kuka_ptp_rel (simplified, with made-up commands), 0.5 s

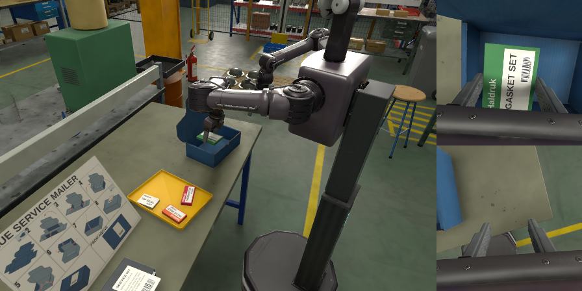R joints 100 54 -116 116 -65 -13 -34, 460 -220 996, 22 1 -98, 5 -100 0, 56. L joints 88 27 -104 95 -72 -15 -19, 512 88 972, 22 1 -98, 6 -100 0, 76. Torso joints 839. Base. Camera -204 1014 1742, 48 -66 -58, -80 -60 3

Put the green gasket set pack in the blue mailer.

R: PTP_REL {A1 -0.02, A2 0.08, A3 -0.03, A4 -0.06, A5 0.08, A6 0.02, A7 -0.14}
L: PTP_REL {A1 -0.22, A2 -0.79, A3 0.08, A4 -0.67, A5 -0.05, A6 -0.06, A7 0.14}
L: GRIP(74.3)
